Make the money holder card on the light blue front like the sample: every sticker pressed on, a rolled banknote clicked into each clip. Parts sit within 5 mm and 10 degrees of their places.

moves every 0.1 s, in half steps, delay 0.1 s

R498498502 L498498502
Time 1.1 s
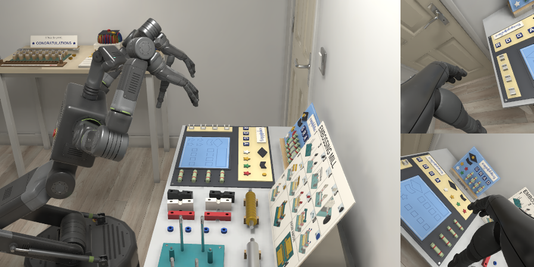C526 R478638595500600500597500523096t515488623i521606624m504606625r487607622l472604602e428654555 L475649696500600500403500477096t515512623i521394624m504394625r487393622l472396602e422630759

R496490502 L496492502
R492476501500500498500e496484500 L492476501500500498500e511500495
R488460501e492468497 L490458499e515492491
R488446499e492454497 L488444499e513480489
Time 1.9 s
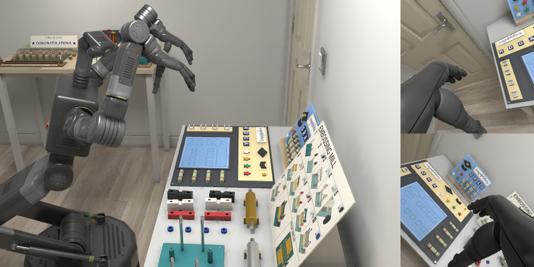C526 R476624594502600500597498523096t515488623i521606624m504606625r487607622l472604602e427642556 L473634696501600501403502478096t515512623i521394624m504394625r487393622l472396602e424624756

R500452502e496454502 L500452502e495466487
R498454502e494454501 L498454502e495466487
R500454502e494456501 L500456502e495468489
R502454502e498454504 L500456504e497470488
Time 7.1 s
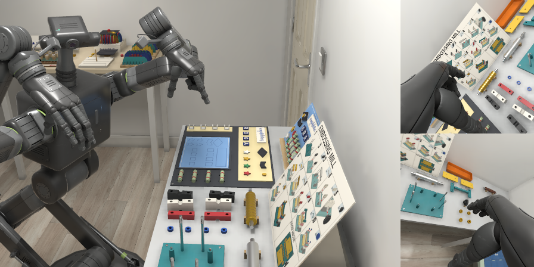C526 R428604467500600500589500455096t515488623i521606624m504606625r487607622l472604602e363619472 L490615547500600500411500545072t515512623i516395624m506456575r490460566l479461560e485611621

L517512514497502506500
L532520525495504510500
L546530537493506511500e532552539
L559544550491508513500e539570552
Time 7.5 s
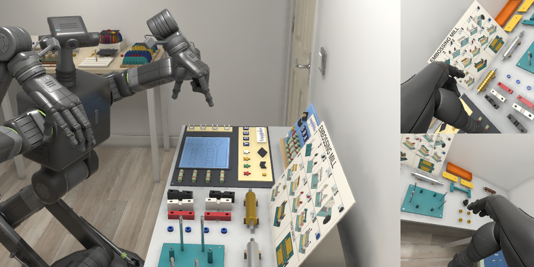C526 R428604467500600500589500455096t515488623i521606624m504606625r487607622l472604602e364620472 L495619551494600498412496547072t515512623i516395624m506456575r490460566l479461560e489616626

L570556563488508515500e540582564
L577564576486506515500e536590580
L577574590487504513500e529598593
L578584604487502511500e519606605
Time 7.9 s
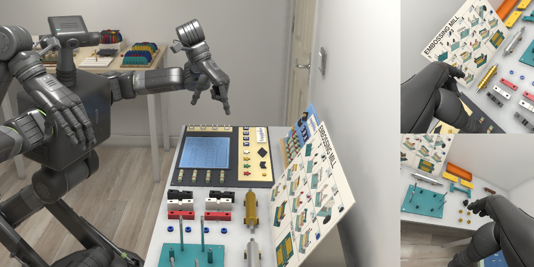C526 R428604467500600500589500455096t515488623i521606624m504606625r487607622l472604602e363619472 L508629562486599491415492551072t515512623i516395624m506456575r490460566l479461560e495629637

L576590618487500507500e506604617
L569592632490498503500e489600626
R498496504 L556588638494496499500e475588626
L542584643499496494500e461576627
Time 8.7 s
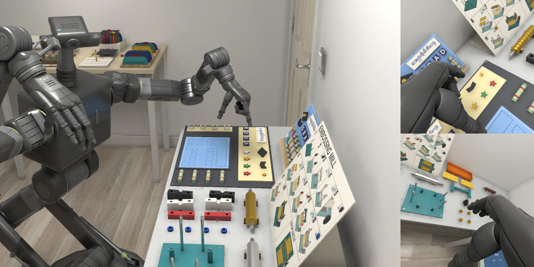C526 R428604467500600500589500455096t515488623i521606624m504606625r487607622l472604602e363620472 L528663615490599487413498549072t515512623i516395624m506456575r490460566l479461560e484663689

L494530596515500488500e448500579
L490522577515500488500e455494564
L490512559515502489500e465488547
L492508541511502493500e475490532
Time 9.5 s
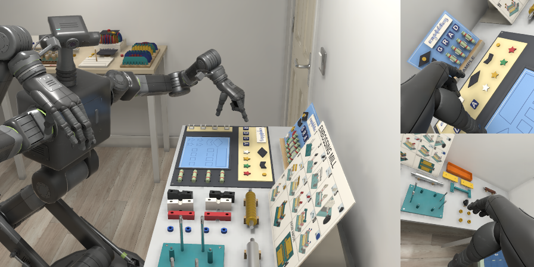C526 R428604467500600500589500455096t515488623i521606624m504606625r487607622l472604602e363620472 L526669635500600500413500550072t515512623i516395624m506456575r490460566l479461560e472661705

hold
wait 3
L498496502
hold
hold
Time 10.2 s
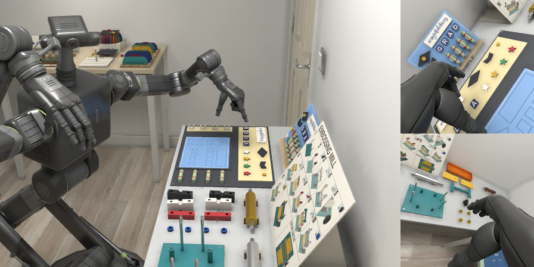C526 R428604467500600500589500455096t515488623i521606624m504606625r487607622l472604602e363620472 L526669635500600500413500550072t515512623i516395624m506456575r490460566l479461560e473661705

hold
L502500500t500496501i500504501
L506506499t500490501i500509501
L513514495t500489501i500511501
L519522492t500488500i500513497
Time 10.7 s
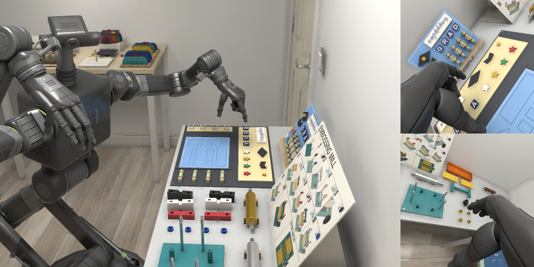C526 R428604467500600500589500455096t515488623i521606624m504606625r487607622l472604602e363620472 L527670634500600500413500550061t515506624i516402625m506456575r490460566l479461560e473662705

L527530491t500490496i499513490
L533536487t500488488i500514483
L539542488t500488483i500508487
L544546484t500492488
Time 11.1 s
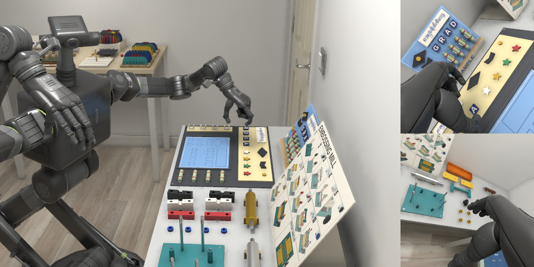C526 R428604467500600500589500455096t515488623i521606624m504606625r487607622l472604602e363620472 L534677632499600500413499550034t516488614i516421610m506456575r490460566l479461560e475666701

L546550485t500496493i500501498
L548550483t499498500i500502499m500500499l500499499
L548550485t500499499i500501499
L544548486t500498500i500502500
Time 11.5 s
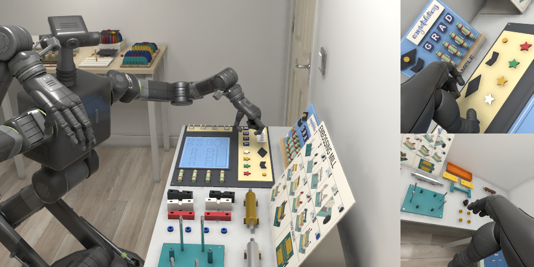C526 R428604467500600500589500455096t515488623i521606624m504606625r487607622l472604602e363620472 L543686629499600500413499550030t515484608i516422608m506456574r490460566l479461559e476670697

L542546486t501495498i501505499m500500497r500500497l500500498
L537540488t500501499i500499500m500500501r499500500l500500501
L531530489t500502499m500500501r500500501
L525522493
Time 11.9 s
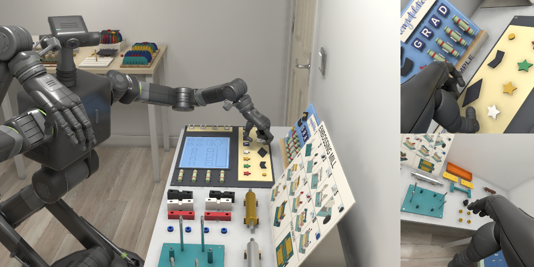C526 R428604467500600500589500455096t515488623i521606624m504606625r487607622l472604602e363620472 L551696626499600500413499550026t516482607i516424608m506457573r490460565l479461559e478674692

L517516494
L510514497
hold
hold
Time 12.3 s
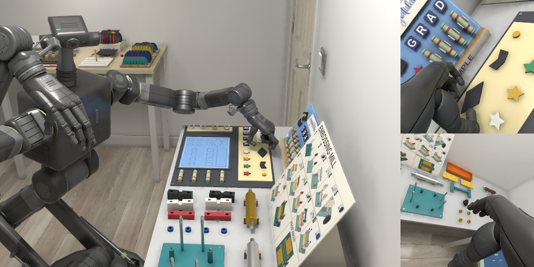C526 R428604467500600500589500455096t515488623i521606624m504606625r487607622l472604602e363620472 L554699625500600500413499550030t516484607i516422608m506456574r490460566l479461560e480675688

hold
L500500502
L500504502500500498500
L498508502
L498508500
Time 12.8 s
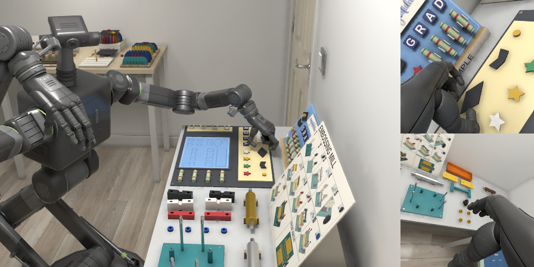C526 R428604467500600500589500455096t515488623i521606624m504606625r487607622l472604602e363620472 L554700625500600500413500550030t516484607i516422608m506456574r490460566l479461560e479676689

L498508500
L498508500498500500500
L498506502
L500504502
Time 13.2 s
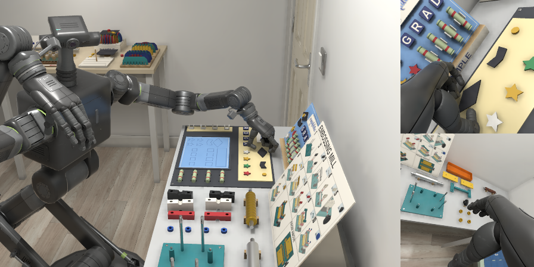C526 R428604467500600500589500455096t515488623i521606624m504606625r487607622l472604602e363620472 L554702625500600500413500550030t516484607i516422608m506456574r490460566l479461560e479676689

L498504502
L498504500
L498504500
hold
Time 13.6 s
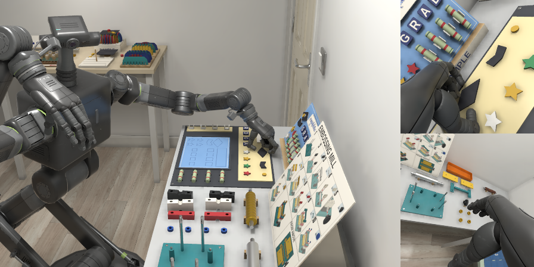C526 R428604467500600500589500455096t515488623i521606624m504606625r487607622l472604602e363620472 L554703625500600500413501550030t516484607i516422608m506456574r490460566l479461560e478677689

L498502502
L500502502
L500504502
hold
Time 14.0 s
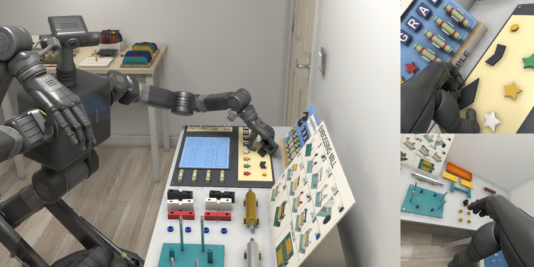C526 R428604467500600500589500455096t515488623i521606624m504606625r487607622l472604602e363620472 L554704625500600500413501550030t516484607i516422608m506456574r490460566l479461560e478677689

L498502500
L498498500
hold
hold
Lt501500500
Li500500499
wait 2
L498496502
Lt500495500i500505501
hold
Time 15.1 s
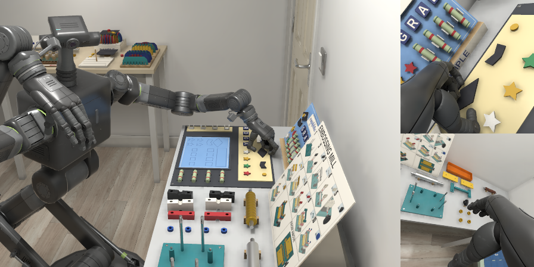C526 R428604467500600500589500455096t515488623i521606624m504606625r487607622l472604602e363620472 L554704625500600500413501550030t516484607i516422607m506456574r490460566l479461560e478677689

hold
Lt501497500i501505500
Li501505500
Li501505500
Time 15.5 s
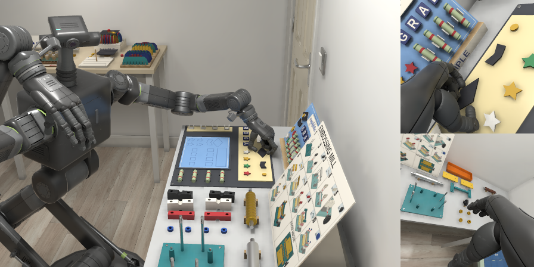C526 R428604467500600500589500455096t515488623i521606624m504606625r487607622l472604602e363620472 L554704625500600500413501550021t517479607i517428608m506456574r490460566l479461560e478677689

Lt500498500i500500499
Lt500497499i500499499
Lt500496499
hold
Lt501497500
Lt500500501
Lt500499499i500504499m500500499r500500499l500500499
Lm500500498r500500497l500500498
Lt500498499m500500497l500500497
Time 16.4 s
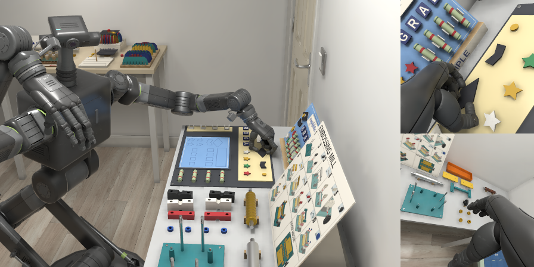C526 R428604467500600500589500455096t515488623i521606624m504606625r487607622l472604602e363620472 L554704625500600500413501550016t517474606i517429607m506456574r490460566l479461559e478677689

Lm500500497r500500497
Lt500496499i500504499m500500497l500500498
Li501505499r500499498l500499498
Lt500495499m500500498r499499498
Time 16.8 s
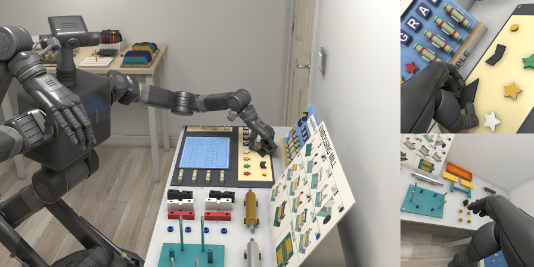C526 R428604467500600500589500455096t515488623i521606624m504606625r487607622l472604602e363620472 L554704625500600500413501550016t517474606i517429607m506456570r490459562l478460556e478677689

Lt500494498i501506498m500500498r499499498l501499498
L498496502i501507498m500500498r500499498
L498494500t500493498i501508498m500500498r500499498l500500498
L498488500i501509497m500499498r500499498
L498480502t501491497m500499498
L489476507t501490496i502510496m500499498r500500498l500499499
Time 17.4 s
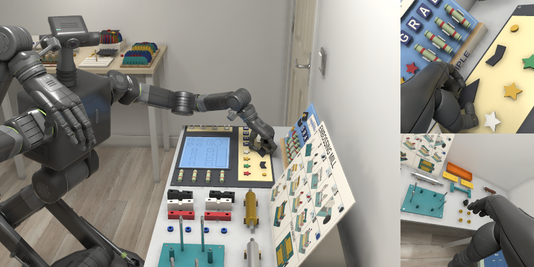C526 R428604467500600500589500455096t515488623i521606624m504606625r487607622l472604602e363620472 L554703625500600500413501550017t517474607i517430608m506456566r490458559l478459553e478677689

L476476516
L453474529t501489496i502511496m500500498l501499498
L433472543r500499498
L414480555
